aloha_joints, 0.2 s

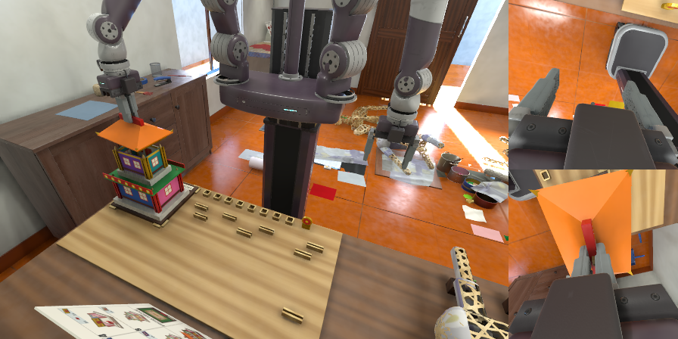R joints 22 12 29 94 1 45 -106, 413 -329 1081, 0 1 -100, 99 -12 0, 11. L joints 61 0 44 127 2 8 -63, 165 375 983, 1 1 -100, 0 -100 -1, 94. Torso joints 797. Base. Camera 893 280 1384, -75 -33 -58, -41 91 1
[1.064, -0.002, 0.773, 2.218, 0.030, 0.143, -1.096, 1.00, 0.387, 0.209, 0.513, 1.635, 0.018, 0.786, -1.851, 0.12, 0.797, 0.000, 0.000, 0.000]

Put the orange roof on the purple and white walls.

[1.064, -0.002, 0.773, 2.217, 0.027, 0.142, -1.092, 1.00, 0.434, 0.236, 0.541, 1.637, 0.006, 0.727, -1.994, 0.00, 0.797, 0.000, 0.000, 0.000]
